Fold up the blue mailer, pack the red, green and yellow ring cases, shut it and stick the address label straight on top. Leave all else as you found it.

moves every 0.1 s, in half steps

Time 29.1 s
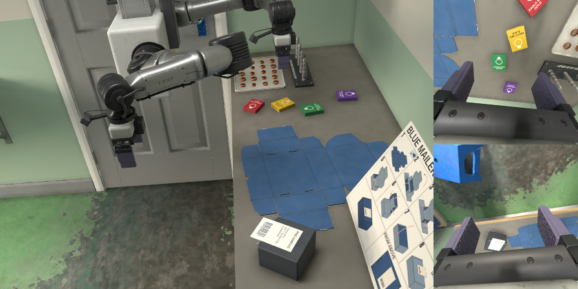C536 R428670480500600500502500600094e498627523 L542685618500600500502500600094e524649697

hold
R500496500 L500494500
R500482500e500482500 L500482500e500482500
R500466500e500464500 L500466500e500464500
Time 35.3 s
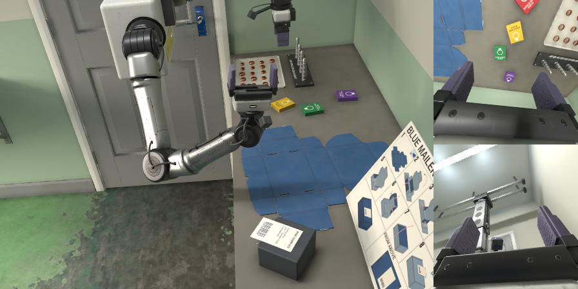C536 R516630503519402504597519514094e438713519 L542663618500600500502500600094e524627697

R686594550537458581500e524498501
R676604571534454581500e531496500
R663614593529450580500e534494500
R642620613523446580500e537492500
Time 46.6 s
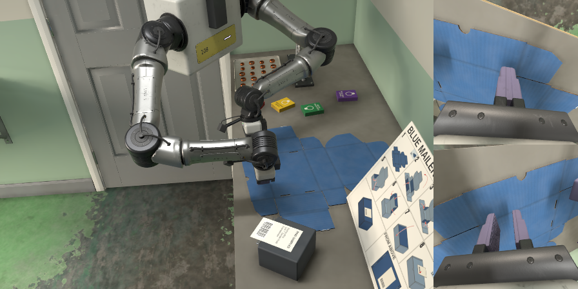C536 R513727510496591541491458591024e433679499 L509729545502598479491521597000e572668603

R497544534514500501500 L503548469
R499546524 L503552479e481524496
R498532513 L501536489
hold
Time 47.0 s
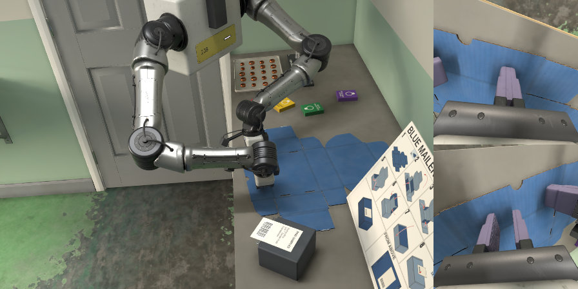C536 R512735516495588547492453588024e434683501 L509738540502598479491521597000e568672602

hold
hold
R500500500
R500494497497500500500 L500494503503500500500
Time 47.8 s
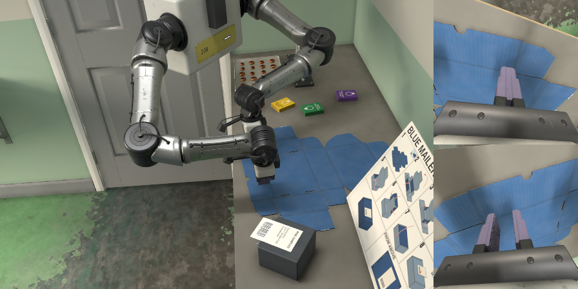C536 R513725506498596527491473596024e433677499 L509724549501600491491509599000e571666602

R504464439473500499500 L498456544511500501500
R503468466484500500503 L496484519508500501500
R500480484487500498500 L495498504508500501500
R498494491485500497500 L496500498507500499500
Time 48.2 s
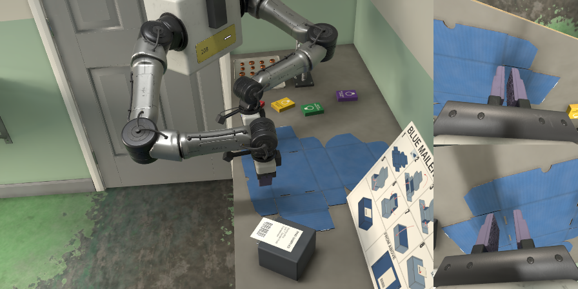C536 R513719499499599515491485598027e432673497 L508720552500600497491503600013e573663602

R497504497483500499500 L496502501506500500500
R497504497483500499500 L496502501506500500500
R497504497483500499500
R496504495486500499500
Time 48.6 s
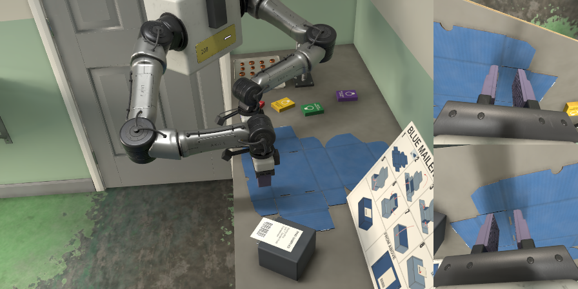C536 R513720498500600503491497600027e431673497 L507721552500600500491500600026e572663601

R499504498492500499500
hold
hold
hold
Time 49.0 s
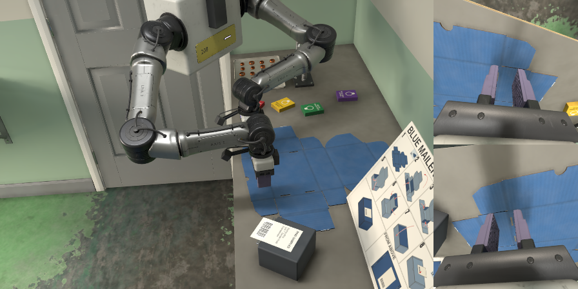C536 R513721498500600500491500600027e431673497 L507721552500600500491500600026e572663601

R507502462497500500473 L501504538500500500474
R516508423494500500500 L502512577
R520526409493500501500 L502530592
R518548422493498501500 L502548580
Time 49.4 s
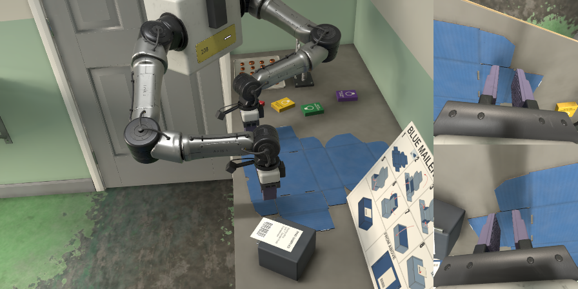C536 R516724484500600497490503599018e434673497 L508725566500600499491501600019e577666607

R512572446492498499500 L498570554503498500500e509540526
R504582468 L498580528e499542517
R501558486496500498500 L499556511e495530510
R500524494 Le498510504
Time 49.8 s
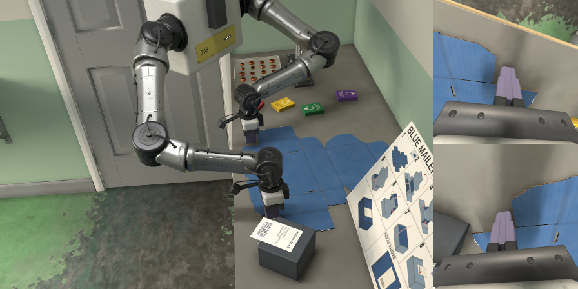C536 R517737478501600494490506599000e438678498 L507737572500600501490499599000e577674611

hold
L500500497
hold
R498508501 L500508500
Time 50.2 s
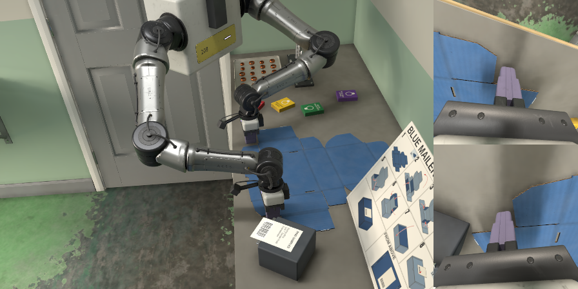C536 R517737478501600493490507599000e438678499 L507737572500600501490499599000e577673611

R498516501 L502514496
R501514504504500502500 L504514492
R501506507508500501500 L501506489
R501504510510500499500 L501504486
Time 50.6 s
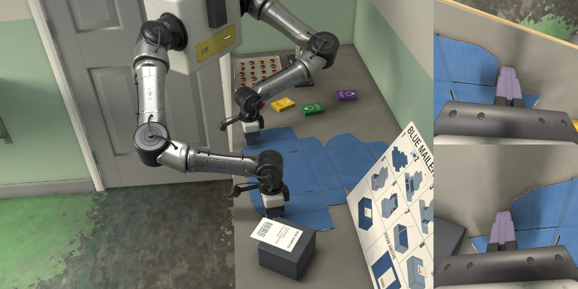C536 R517739479501600497490503599000e439678499 L508739571500600501490499600000e576674611

R499502511508500501500 L501504483497500500500
L502504487
R500502506
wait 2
R500500506 L502502493
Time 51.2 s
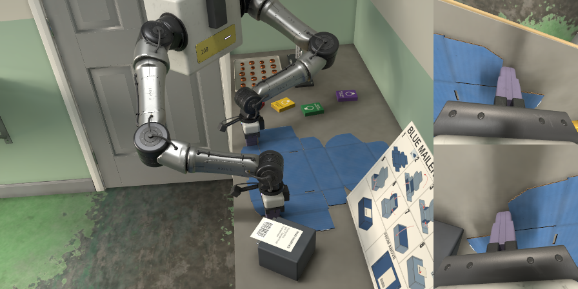C536 R517739480500600499490501600000e439679499 L508739570500600501490499600000e576674610

R500496506 L502498493
R500484506 L501486492
R499472508 L501472489
R499462514 L503460485
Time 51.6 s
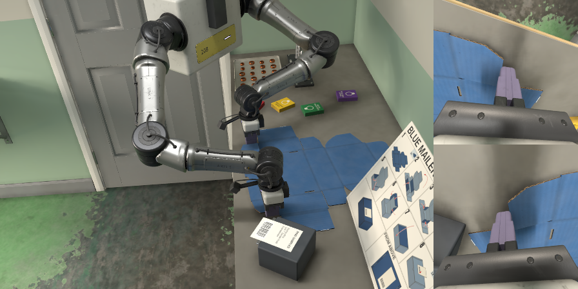C536 R517735480500600499490501600000e438677499 L508736569500600501490499600000e576673610

R498460520503500500500 L503456479
R498460528 L504456471
R496462535506500500500e489482493 L505460462e499470483
R496470545514500501500 L506470451486500499500e498472486
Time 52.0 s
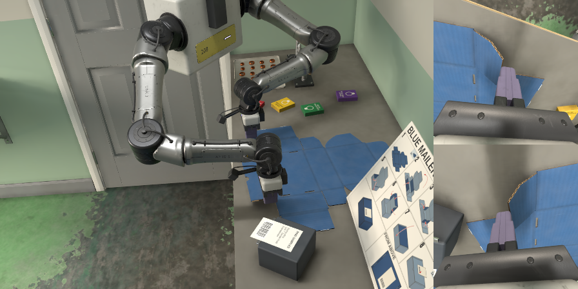C536 R516726485500600501490499600000e436674497 L508726564500600500490500600000e576668607

R495480556523500502500 L508480441475500498500
R493494563529500504500 L508496438469500497500
R493504563528500502500 L506502440472500498500
R494514560520500502500 L505512441483500499500
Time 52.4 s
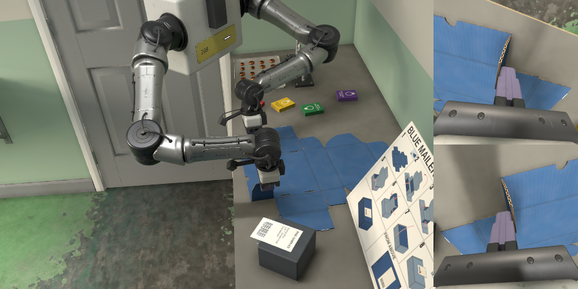C536 R515725498498598519490481598000e435675498 L510726552502598481491519598000e576666606

R495518556 L503518442492500499500
R494530552 L504530449
R496540545 L504540458e474516485
R496550535 L504548468e477518488
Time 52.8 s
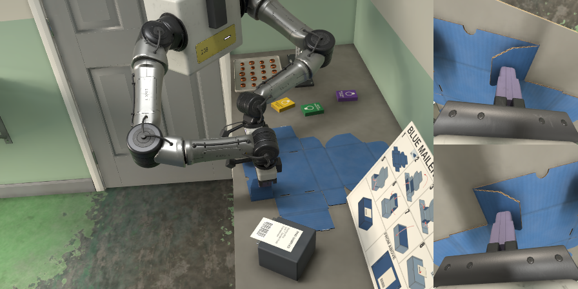C536 R514732508498598521490479597000e434679499 L511732542502598480491520597000e571669603

R498550523 L502550477
R498534513 L501534489
hold
R500500500 L500506500500500500510
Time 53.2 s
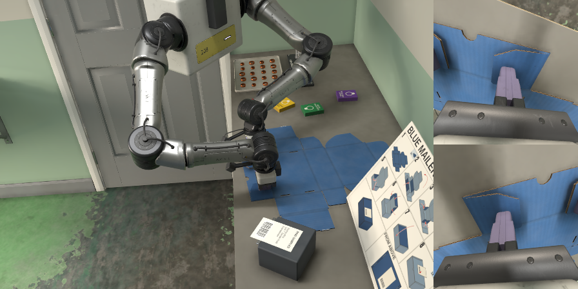C536 R514737510498598520490479597000e434682501 L511736540502598479491521597000e569671602

L501504502500500500505
L500502503
hold
hold
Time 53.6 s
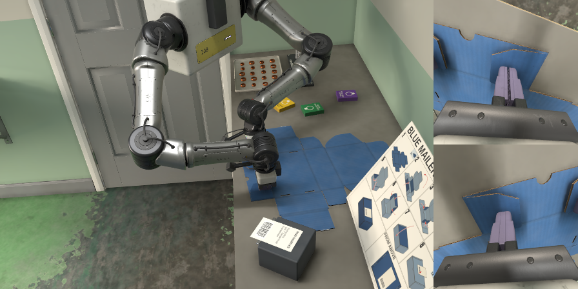C536 R514736510498598521490479597000e434682500 L511737540502598480491520597000e569671602

hold
R501464483489500499500 L499464517511500501509
R502430462477500498500 L497430537523498502500
R505414441477500498500 L496416554520500502500
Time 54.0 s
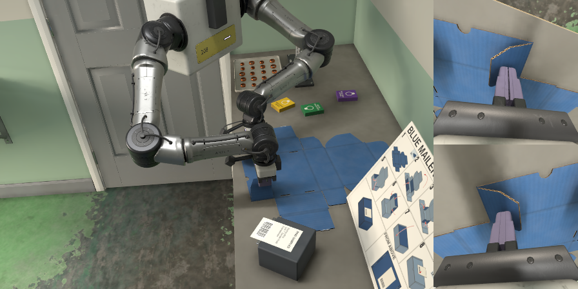C536 R514728505499599511490489599000e433678499 L510728545501599489490511599003e571668602

R505428438486500499526 L495430559514500501526e528460508
R500458460492500499500 L495458544511500501500
R496486485494500500500 L493484519508500501500
R492502496494500500500 L490500503508500501500
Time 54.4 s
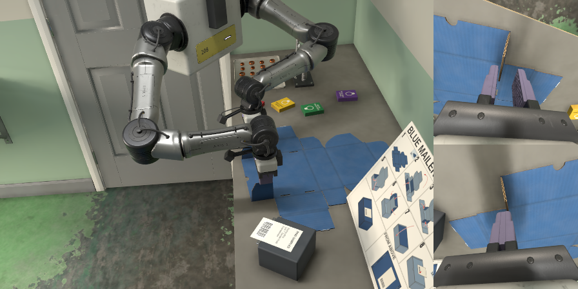C536 R514720498500600505490495599000e433673497 L509720552500600495490505599026e574663603

R492502499494500500500 L492502499508500501500
R493502501493500501500 L493502498
R494502500493500501500 L494502500506500500500
R496502501 L496500501
